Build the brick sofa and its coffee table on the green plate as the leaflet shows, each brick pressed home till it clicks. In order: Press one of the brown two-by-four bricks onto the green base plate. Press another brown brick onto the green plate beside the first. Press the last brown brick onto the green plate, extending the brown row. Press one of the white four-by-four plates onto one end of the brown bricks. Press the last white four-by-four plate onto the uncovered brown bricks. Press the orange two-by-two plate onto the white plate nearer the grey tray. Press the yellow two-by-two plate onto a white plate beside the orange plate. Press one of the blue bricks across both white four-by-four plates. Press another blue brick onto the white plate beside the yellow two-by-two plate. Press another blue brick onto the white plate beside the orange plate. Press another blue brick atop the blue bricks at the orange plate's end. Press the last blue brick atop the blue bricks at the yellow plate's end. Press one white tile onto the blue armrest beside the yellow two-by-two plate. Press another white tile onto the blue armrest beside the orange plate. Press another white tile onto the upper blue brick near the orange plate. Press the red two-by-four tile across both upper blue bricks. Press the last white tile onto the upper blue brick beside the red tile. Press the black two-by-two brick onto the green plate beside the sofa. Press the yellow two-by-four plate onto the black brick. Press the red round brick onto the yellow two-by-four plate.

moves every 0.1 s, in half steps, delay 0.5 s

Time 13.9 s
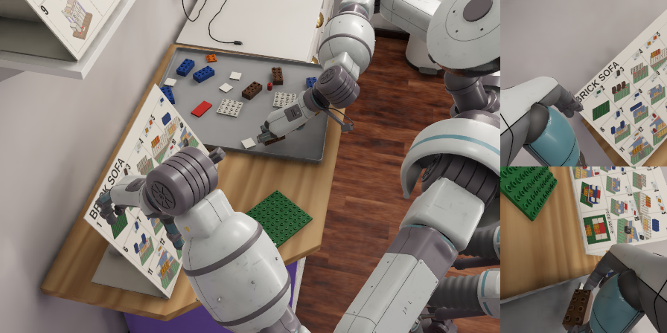C548 R518783531478586546410500457036t522518653i522597654m509554582e590729626 L451723407500600500587500451119t521514652i530370654m506370654e535745339

R502504512466514489500e548520521
R502504512466516492500e550524520
R504506511466516492500e553530521
R504506511464514493500e553528516
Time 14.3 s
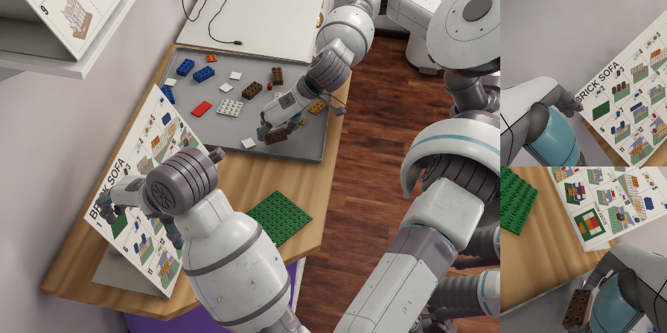C548 R519783532491596525406500467037t522518653i522597654m509554579e599734631 L451722407500600500587500451119t521514652i530370654m506370654e535745339

R504506511465514495500
R504508511465514495500
R504510511463516496500
R506512510463516496500
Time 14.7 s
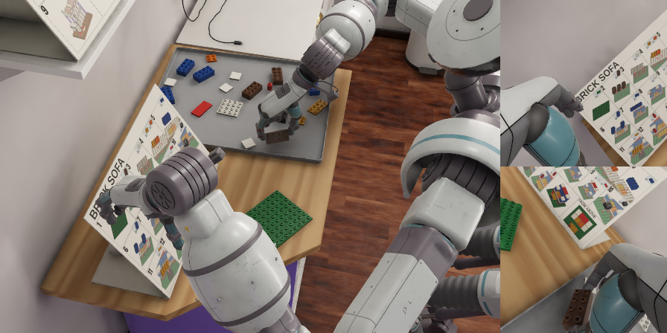C548 R519784533500600501403500477038t522518653i522597654m509556578e608738635 L451723407500600500587500451119t521514652i530370654m506370654e535745340

R507512512464516497500
R507512512463514500500
R506512510463514500500
R508514509463514500500e560526505
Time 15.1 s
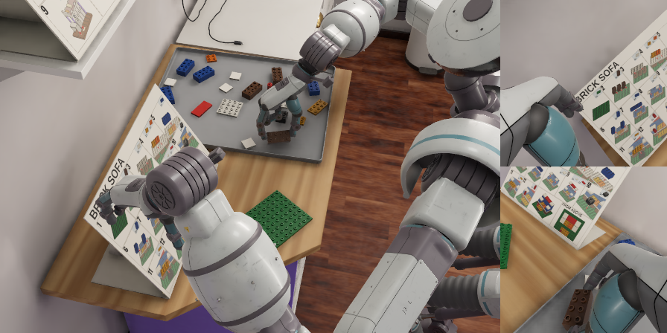C548 R520785534503597476401500487038t521518653i522597654m509556578e620744638 L451723407500600500587500451119t521514652i530370654m506370654e535745340

R507514508469514502500e552520503
R506516506476510502500
R504512503482506501500
R502510503488506500500
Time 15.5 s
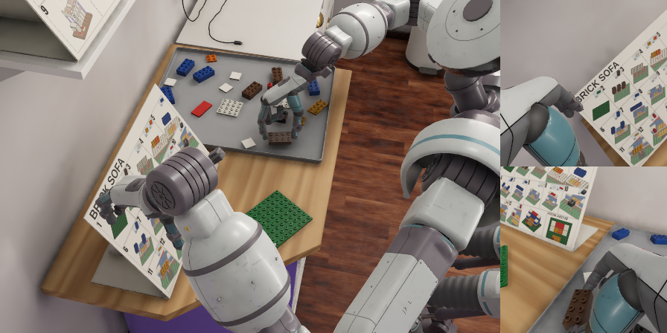C548 R521786535501587451400500498038t521518653i522597654m509556578e632751640 L451723407500600500587500451119t521514652i530370654m506370654e535745340

R501508502
R502506499
R501504497
hold
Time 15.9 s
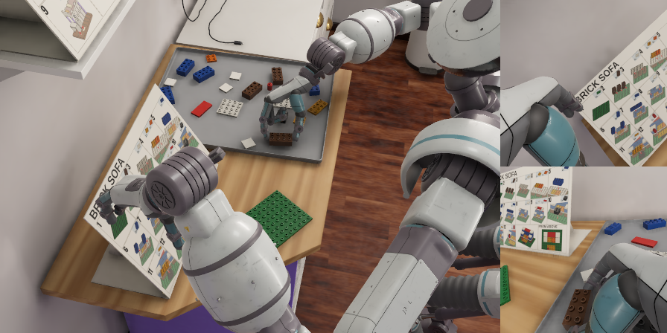C548 R523789536495574433400500507038t521518653i522597654m509556578e643756641 L451722407500600500587500451119t521514652i530370654m506370654e535745340

R500502500
hold
hold
hold
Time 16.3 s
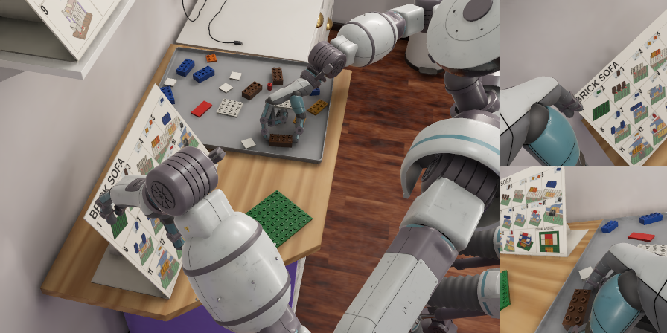C548 R523790536494571430400500509038t521518653i522597654m509556578e645758641 L451722407500600500587500451119t521514652i530370654m506370654e535745339

Rt501507500i501493500
Rt499500500i500499500
R500498500t500499500i500501500
hold
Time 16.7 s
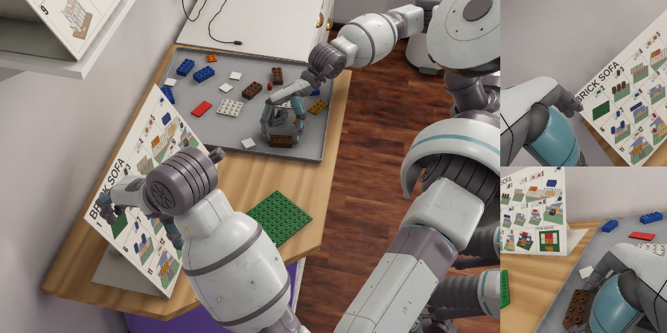C548 R523791536494571430400500509038t521518653i522597654m509556578e645758641 L451722407500600500587500451119t521514652i530370654m506370654e535745339

Rt500499500i500501500
Ri500501500
Rt500495500i500505500m500500501
Rt500492500i500508500m500499506
Ri500508500m500500507
